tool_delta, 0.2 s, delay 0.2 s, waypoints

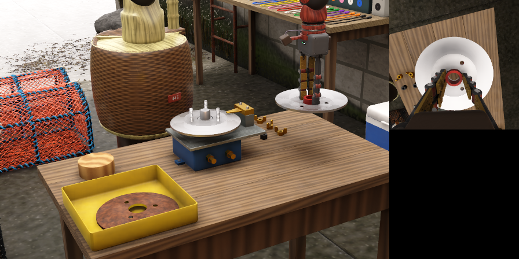R 306 551 1596, 1 100 -1, 26 -1 -96, 41. Base. Camera 727, -2 37 93, 100 4 0

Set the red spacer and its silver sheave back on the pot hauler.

R452487450500500507491 B500500500
